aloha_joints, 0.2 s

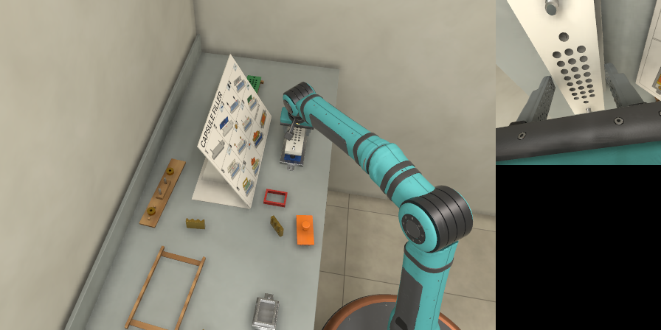R joints 67 8 97 -14 60 43, 310 -692 61, -8 -32 -94, 97 -24 0, 66. Base. Camera 550 377 1185, -4 -64 -77, -100 6 1
[1.163, 0.145, 1.685, -0.237, 1.047, 0.746, 0.60, 0.000, 0.000, 0.000]

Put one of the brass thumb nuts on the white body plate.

[1.161, 0.141, 1.677, -0.237, 1.058, 0.745, 0.60, 0.000, 0.000, 0.000]
